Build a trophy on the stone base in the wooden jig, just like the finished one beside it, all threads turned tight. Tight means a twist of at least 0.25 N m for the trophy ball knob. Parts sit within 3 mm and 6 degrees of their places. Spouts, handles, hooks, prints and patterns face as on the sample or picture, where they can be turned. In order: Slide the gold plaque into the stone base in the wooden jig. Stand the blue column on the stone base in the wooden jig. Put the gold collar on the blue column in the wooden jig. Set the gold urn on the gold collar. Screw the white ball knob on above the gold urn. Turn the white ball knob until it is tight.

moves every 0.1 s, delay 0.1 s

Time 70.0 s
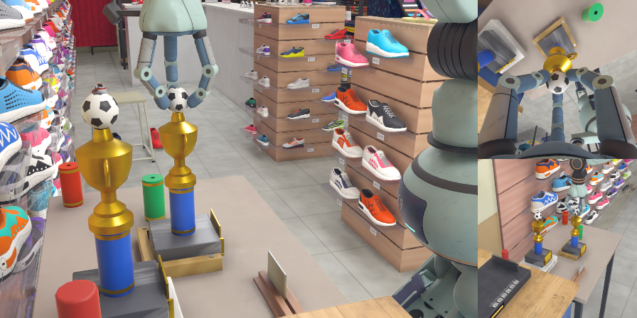C520 R474539428500600500580500560029t500478646i520511646m480512645e550449459

Rt500522489i471484481m526482482
Ri472484482m525483483
hold
hold
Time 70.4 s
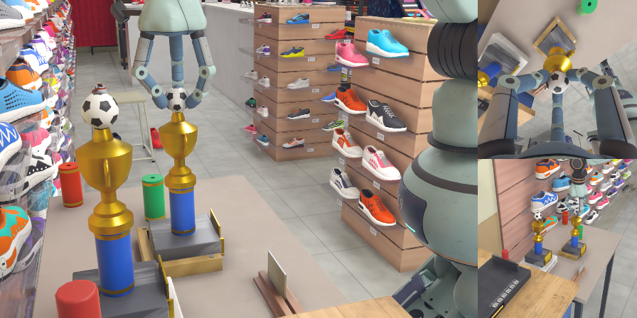C520 R474539428500600501584500555029t500478646i520512646m480512646e550449459

hold
hold
R501499500
hold
hold
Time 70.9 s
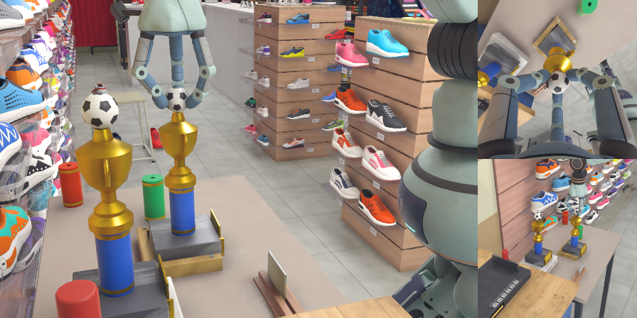C520 R474539428500600501583500555029t500478646i520511646m480512646e550449459

hold
Rt500516493i479488489m519487489
R500499500500497500500t500505499i494496498m506496498
R500499499500486500500t500499500i501501500m499501500
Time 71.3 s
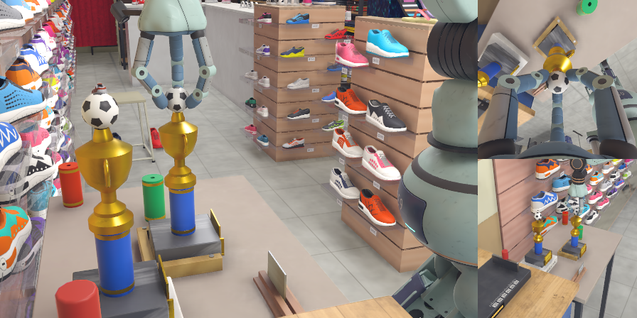C520 R474539428500600501583500556030t500477646i520511646m480511646e550449459

R501499499500472499500t500497500i503501500m498502500
R501500500500458499500t500495499i505502499m496503499
R500500500500449500500t500493500i506503500m494504500
R500500500499446500500m495503501
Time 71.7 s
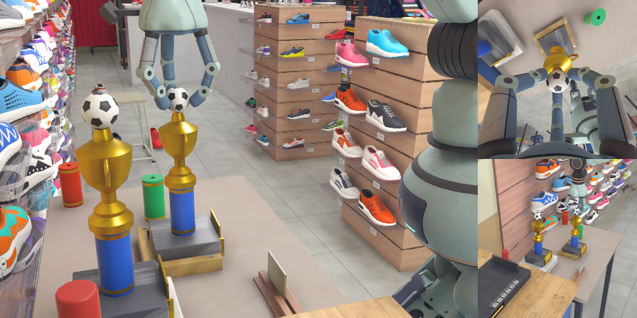C520 R474539428500600501548499588038t500473646i524514646m477514646e550449459

R500500500499444499500
R500500500500444499500
R500500500500444500500
R500500500500445500500
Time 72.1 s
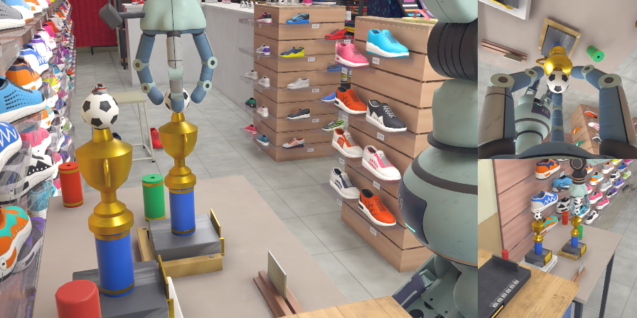C520 R474539428500600501468499595047t500469646i527516647m473516647e550449459

R500500500500445500500
R500500500499444499500
R500500500499444499500
R499500500500444500500
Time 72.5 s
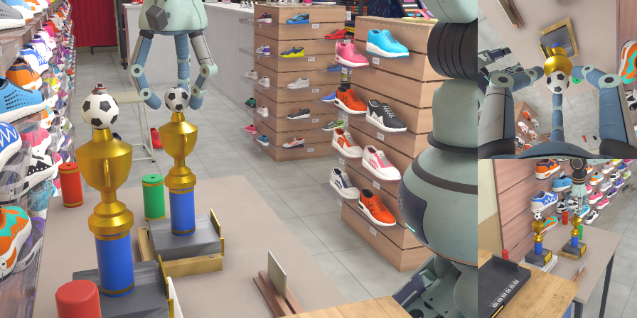C520 R474539428500600500408500540047t500469646i528516647m473516647e550449459

R500500500500444500500
R500500500500444499500
R500500500500445499500
R500500500500444500500
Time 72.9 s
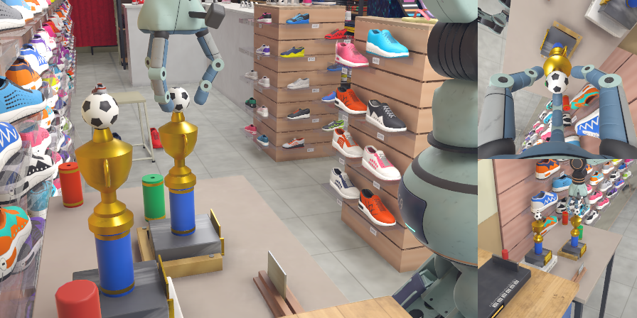C520 R474539428500600501409501459047t500469646i528516647m473516647e549449459

R500500500500444500500
R500500500500444500500
R500500500500445499500
R500500500500445499500
